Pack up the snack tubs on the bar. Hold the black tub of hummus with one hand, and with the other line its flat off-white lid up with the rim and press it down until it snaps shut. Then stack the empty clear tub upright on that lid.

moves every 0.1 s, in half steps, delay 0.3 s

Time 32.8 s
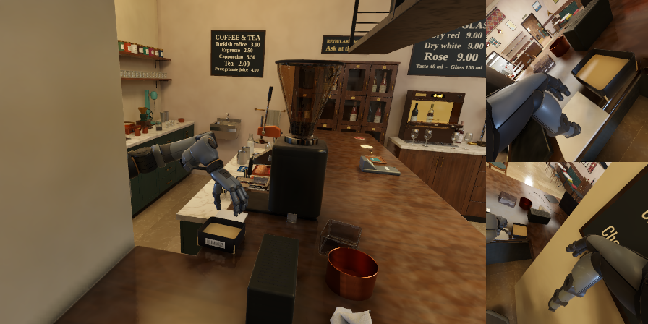C517 R381504467500600500553500415096t517487622i529606624m506607625r482607621e304520486 L492608468507600496414508550063t516493624i527414625m506414624r484414621e459575573

L498504513501470502500
L500504512501476502500
L500504507501484502500
L499502505501490502500
hold
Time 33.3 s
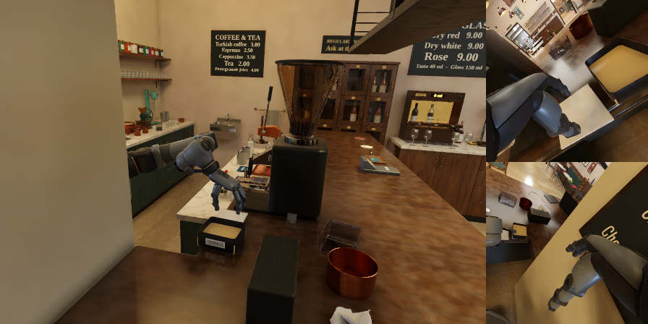C517 R381504467500600500553500415096t517487622i529606624m506607625r482607621e305520486 L492609473506600498402506520063t516493624i527414625m506414624r484414621e459575569

hold
hold
Lt501508501i500498501m500509501r501511500
Lt502513500i501487498m500506502r501506502
Lt501513499i501487498m500513497r501513499
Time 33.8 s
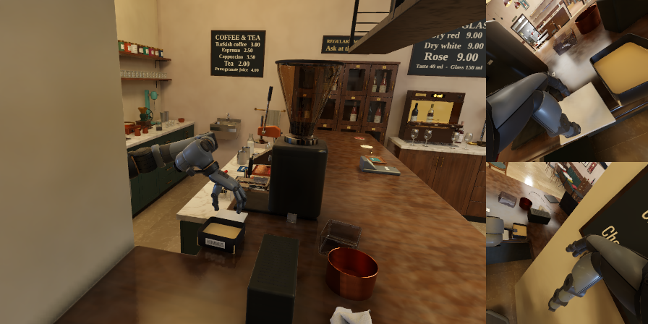C517 R381504467500600500553500415096t517487622i529606623m506607625r482607621e305520486 L492610474505600499401505514063t516493624i527414625m506414624r484414621e460575568

Lt500515497i501487498m500513497r501512498
Lt499512497i501490498m500512497r501513498
Li501492498m500512496r501512497
Lt500503499i501492498m500512495r501512496
Lm500511495r501512496
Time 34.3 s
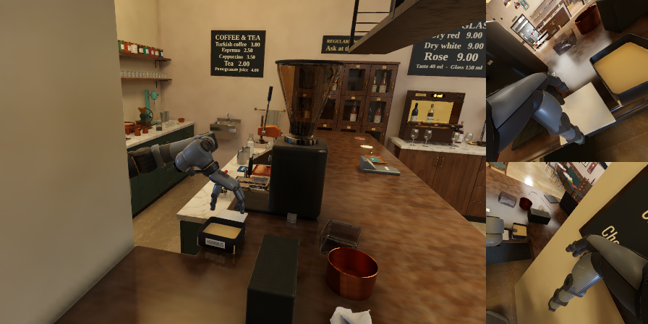C517 R381504467500600500553500415096t517487622i529606624m506607625r482607621e305520486 L492610474505600499401505514080t517510623i529399624m506429623r485429620e460575568

Li500496499m500511494r501511495
Li501495498m500510494r501511494
Li501495498m500510493r501510494
Li501495498m500509493r501510493
L500502500i500497498m500508494r501509493
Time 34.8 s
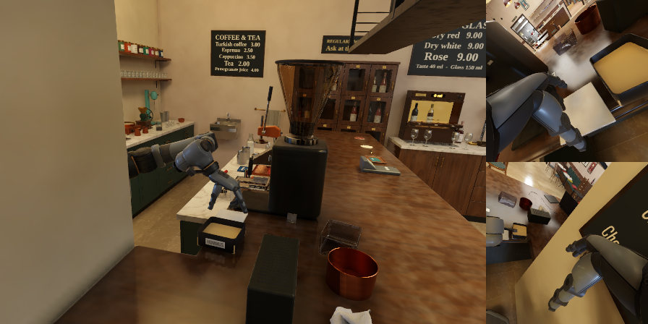C517 R381504467500600500553500415096t517487622i529606623m506607625r482607621e305520486 L492610474505600499401505514081t517515621i530389621m506446616r487447615e460575568

L499510498m500508495r501508493
L497518499r500506494
L498526501
L498530501
L500526500499500498500
